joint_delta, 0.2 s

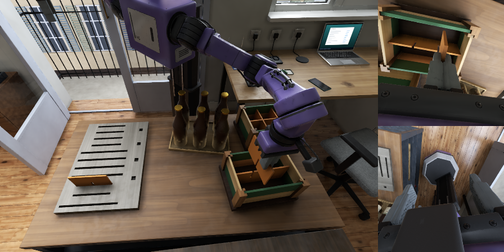R joints 156 53 56 108 -5 -125 111, 401 -239 413, 0 0 -100, -35 -94 0, 94. L joints 133 112 74 80 -54 -143 -104, 267 723 209, 0 0 -100, 80 -59 0, 4. Torso joints 836. Base. Camera 611 753 669, -48 -46 -75, -70 72 0

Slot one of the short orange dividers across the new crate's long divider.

R501500500501500500500500 L508508488501481515479496 B500500500
